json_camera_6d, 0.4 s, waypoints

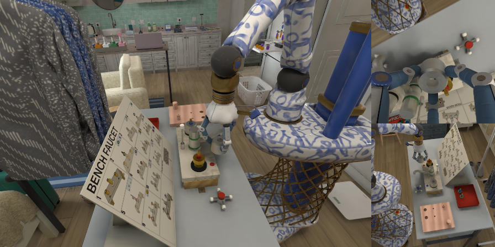R 109 57 587, 4 83 56, -75 39 -53, 44, tips 0 -31 146, 25 15 146, -26 15 146. Base. Camera 536, -4 -83 -56
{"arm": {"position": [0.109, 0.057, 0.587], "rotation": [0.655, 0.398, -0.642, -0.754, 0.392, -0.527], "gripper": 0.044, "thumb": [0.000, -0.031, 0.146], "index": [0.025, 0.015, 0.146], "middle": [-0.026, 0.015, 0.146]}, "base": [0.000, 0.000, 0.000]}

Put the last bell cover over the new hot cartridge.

{"arm": {"position": [0.044, 0.049, 0.571], "rotation": [0.889, 0.220, -0.401, -0.455, 0.518, -0.724], "gripper": 0.030, "thumb": [0.000, -0.023, 0.144], "index": [0.015, 0.009, 0.143], "middle": [-0.018, 0.010, 0.143]}, "base": [0.000, 0.000, 0.000]}
